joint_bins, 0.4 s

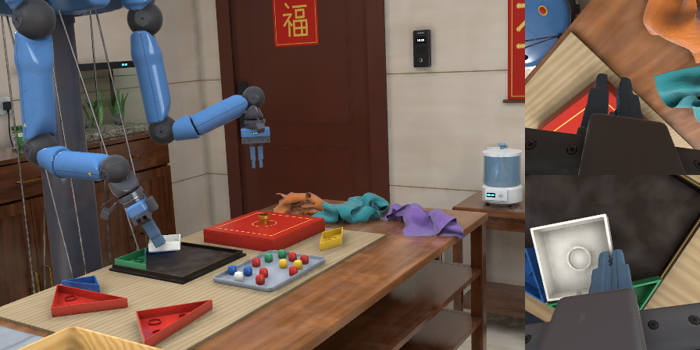R joints 4 -12 101 18 -71 -47, 431 -172 905, 33 27 -90, 64 -77 0, 2. L joints 35 -1 114 -1 -113 90, 352 409 1011, -1 1 -100, 81 58 0, 13. Torso joints 845. Base. Camera 1698 -1468 1386, -57 80 -18, 82 57 -6

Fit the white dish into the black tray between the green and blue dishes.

122 119 134 131 127 119 0 128 128 128 128 128 128 36 128 128 128 128
